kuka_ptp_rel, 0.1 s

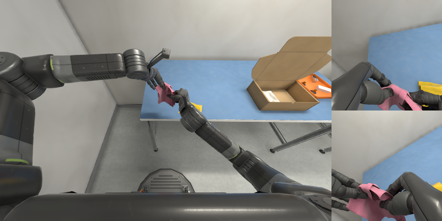R joints 26 22 -47 125 -13 -72 119, 487 -24 969, 56 69 -45, 78 -63 0, 0, tips 16 39 126, 22 52 126, 5 52 127, -13 47 121, -28 49 110. L joints 98 32 -97 108 60 -64 105, 510 17 1008, 0 -43 -90, -98 -18 9, 0, tips 17 -41 125, 23 -53 127, 8 -51 126, -12 -47 122, -28 -48 109. Torso joints 300. Base. Head 0 52. Camera 84 0 1382, 59 0 -81, 0 -100 0

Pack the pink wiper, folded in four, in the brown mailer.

R: PTP_REL {A1 2.21, A2 0.02, A3 0.18, A4 0.26, A5 3.54, A6 -3.35, A7 -2.77}
L: PTP_REL {A1 -1.08, A2 1.06, A3 0.83, A4 -0.05, A5 0.84, A6 1.46, A7 0.79}
